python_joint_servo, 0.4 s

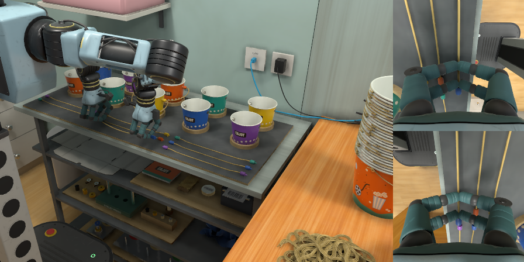R joints 89 80 -124 129 -111 59 -126, 315 -279 32, 0 9 -100, 100 0 0, 0, tips 19 -4 111, 19 7 112, -19 7 110, -19 -7 110. L joints 82 6 -113 103 -105 64 -79, 315 -65 32, 0 -9 -100, -100 0 0, 0, tips 19 4 111, 19 -7 111, -19 -7 109, -19 7 110. Torso joints 647. Base. Camera -575 -1010 707, 75 44 -50, 51 -86 1
right.servo_j([1.545, 1.398, -2.163, 2.259, -1.941, 1.038, -2.202])
right.gripper.move(0.000)
right.move_thumb(0.019, -0.004, 0.111)
right.move_index(0.019, 0.007, 0.112)
right.move_middle(-0.019, 0.007, 0.110)
right.move_ring(-0.019, -0.007, 0.110)
left.servo_j([1.428, 0.104, -1.966, 1.797, -1.835, 1.120, -1.373])
left.gripper.move(0.000)
left.move_thumb(0.019, 0.004, 0.111)
left.move_index(0.019, -0.007, 0.111)
left.move_middle(-0.019, -0.007, 0.109)
left.move_ring(-0.019, 0.007, 0.110)
torso.move(0.647)
base.move(0.000, 0.000, 0.000)

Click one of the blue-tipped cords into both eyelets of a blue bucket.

right.servo_j([1.575, 1.423, -2.131, 2.288, -1.900, 1.091, -2.218])
right.move_thumb(0.019, 0.001, 0.107)
right.move_index(0.019, -0.001, 0.107)
right.move_middle(-0.019, 0.002, 0.106)
right.move_ring(-0.019, -0.002, 0.106)
left.servo_j([1.456, 0.113, -1.934, 1.817, -1.801, 1.148, -1.370])
left.move_thumb(0.019, 0.000, 0.107)
left.move_index(0.019, -0.001, 0.107)
left.move_middle(-0.019, -0.002, 0.106)
left.move_ring(-0.019, 0.003, 0.107)
